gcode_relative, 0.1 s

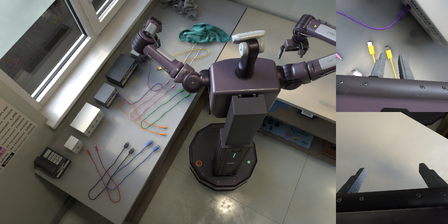R 329 -336 233, 0 0 -100, 0 100 0, 110. L 504 451 101, 1 0 -100, 99 14 1, 26. Base. Camera -614 254 1561, 43 7 -90, -1 -100 -8

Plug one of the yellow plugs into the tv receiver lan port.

T2 G91 G1 X-0.2 Y-12.1 Z-1.6 A0.1 B0.5 C4.8 S25.5
